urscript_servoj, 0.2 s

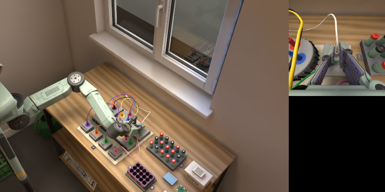R joints 4 101 104 99 133 89 -108, 749 -404 858, 80 1 -60, 1 -100 0, 11. Torso joints 616. Base. Camera 0 -1098 2170, 52 47 -71, 70 -71 4
servoj([0.0662, 1.7647, 1.8224, 1.7204, 2.3178, 1.5454, -1.8918])
rq_move(231)
set_torso([0.616])
set_base([0.000, 0.000, 0.0000])

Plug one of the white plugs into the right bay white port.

servoj([0.0605, 1.7529, 1.8253, 1.7172, 2.3105, 1.5251, -1.8841])
rq_move(242)
